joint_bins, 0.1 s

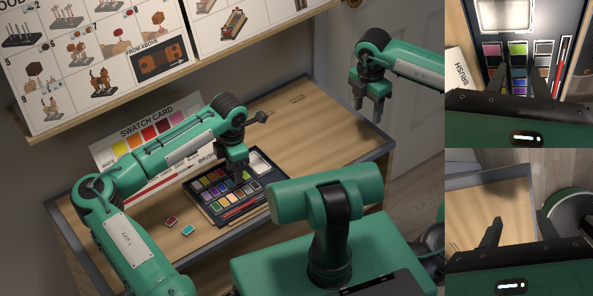R joints 112 57 -101 97 -77 97 -66, 587 -360 120, -1 0 -100, -97 -26 1, 60. L joints 93 19 -84 93 93 -97 -13, 578 15 56, 0 1 -100, -100 -5 0, 44. Torso joints 439. Base. Camera -605 333 1331, 70 -17 -70, -32 -95 -8

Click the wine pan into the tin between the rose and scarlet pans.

128 128 128 128 128 128 128 139 127 136 129 136 128 127 113 102 128 128 128 128
